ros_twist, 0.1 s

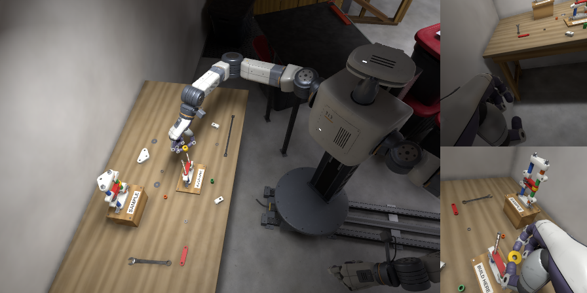R 608 -330 202, 2 37 -93, 99 -10 -1, 10, tips 17 28 106, 18 63 108, 7 44 67, -10 42 60, -22 40 54. L 430 338 139, -11 -33 -94, -92 39 -3, 16, tips 18 -26 107, 17 -68 108, 6 -44 74, -10 -40 66, -21 -39 59. Base. Camera 833 285 1157, -30 -47 -83, -81 59 -4

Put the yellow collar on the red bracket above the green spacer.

right_twist: {linear: {x: -0.004, y: 0.003, z: -0.066}, angular: {x: 0.00, y: 0.00, z: 0.00}}
right_gripper: {position: 0.008}
right_thumb: {thumb_x: 0.000, thumb_y: 0.000, thumb_z: 0.000}
right_index: {index_x: 0.000, index_y: 0.000, index_z: 0.000}
right_middle: {middle_x: 0.000, middle_y: 0.000, middle_z: 0.000}
right_ring: {ring_x: 0.000, ring_y: 0.000, ring_z: 0.000}
right_little: {little_x: 0.000, little_y: 0.000, little_z: 0.000}
left_twist: {linear: {x: 0.000, y: 0.000, z: 0.000}, angular: {x: 0.00, y: 0.00, z: 0.00}}
left_gripper: {position: 0.015}
left_thumb: {thumb_x: 0.000, thumb_y: 0.000, thumb_z: 0.000}
left_index: {index_x: 0.000, index_y: 0.000, index_z: 0.000}
left_middle: {middle_x: 0.000, middle_y: 0.000, middle_z: 0.000}
left_ring: {ring_x: 0.000, ring_y: 0.000, ring_z: 0.000}
left_little: {little_x: 0.000, little_y: 0.000, little_z: 0.000}
cmd_vel: {linear: {x: 0.000, y: 0.000}, angular: {z: 0.00}}
